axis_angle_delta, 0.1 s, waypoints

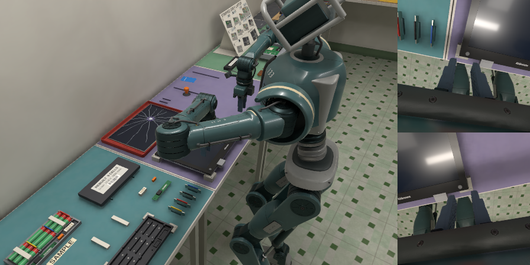R 277 -195 133, 0 0 -100, -8 -100 0, 26. L 305 150 139, 0 -1 -100, -8 -100 1, 26. Base. Camera -59 1031 937, 33 -73 -60, -92 -40 -1

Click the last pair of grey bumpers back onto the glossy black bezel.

right position: 0.1 -0.3 0.9; rotation: -0.55 0.75 -0.37 1.0
left position: 0.0 0.1 0.0; rotation: 0.55 -0.74 0.38 0.6
base: 0.0 0.0 0.0
